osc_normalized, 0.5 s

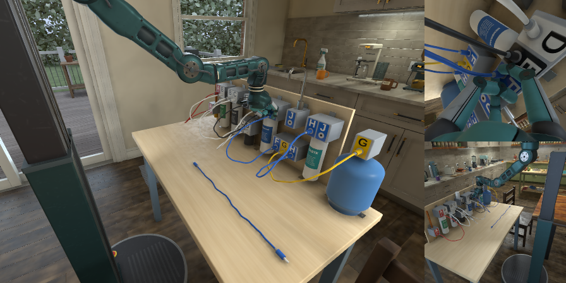R 683 -125 245, 65 -1 -76, 76 -1 65, 22, tips 0 29 107, 13 7 152, -11 7 151. Base. Camera 8 -735 579, 46 75 -46, 85 -53 0

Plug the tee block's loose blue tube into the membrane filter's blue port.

[0.000, -0.005, -0.013, 0.000, 0.000, 0.000, 0.73, 0.000, 0.000, 0.000, 0.000, 0.000, 0.000, 0.000, 0.000, 0.000, 0.000, 0.000, 0.000]
